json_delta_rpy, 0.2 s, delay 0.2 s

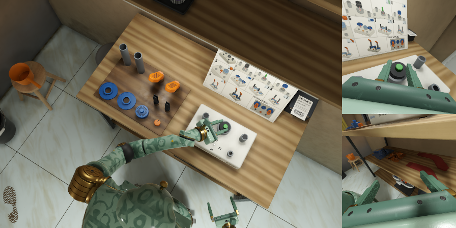R 287 -258 702, 68 63 -37, 70 -71 5, 110. L 580 -77 933, 75 -53 -39, -58 -81 0, 38. Base. Camera 144 -47 2266, 26 15 -95, 51 -86 0

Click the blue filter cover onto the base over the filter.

{"left": {"position": {"x": -15.5, "y": 44.1, "z": -1.2}, "rotation": {"roll": 0.4, "pitch": 1.3, "yaw": 5.1}, "grip": 0.49}}
